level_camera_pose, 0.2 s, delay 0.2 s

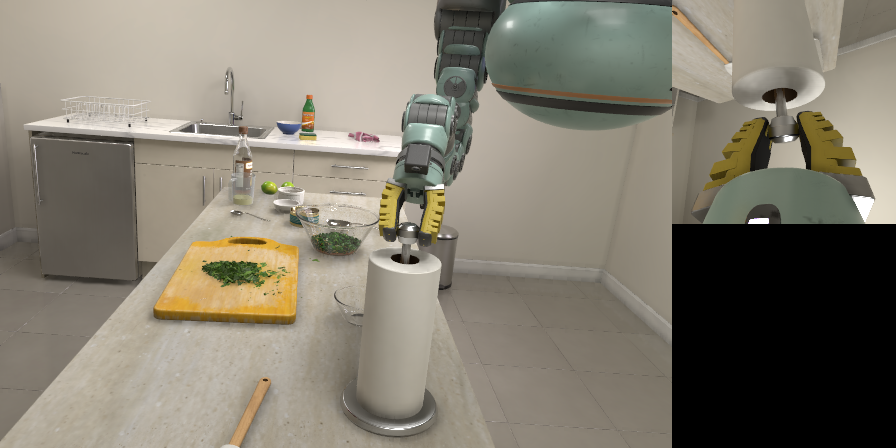R 114 226 724, -17 71 -68, 97 -1 -24, 28. Camera 504, 2 29 96, 100 -7 0
R529556431483571432597499476028

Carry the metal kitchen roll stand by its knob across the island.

R528557431469571437590499456064
